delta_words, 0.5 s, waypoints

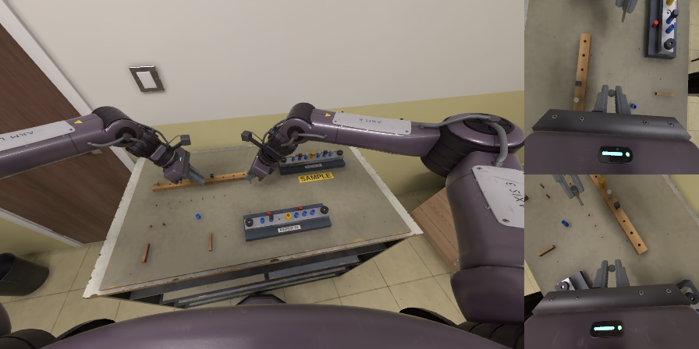R -44 479 399, -48 86 14, 28 0 96, 12. L -217 482 384, 49 87 9, 17 0 -98, 12. Base. Head -2 50. Camera 627, 0 77 64, 100 0 0

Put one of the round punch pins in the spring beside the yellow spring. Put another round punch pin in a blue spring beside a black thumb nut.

R right 151 down 1 near 103 ccw 24 close 12 L right 171 up 7 near 92 tipaway 0 close 12 B500500500
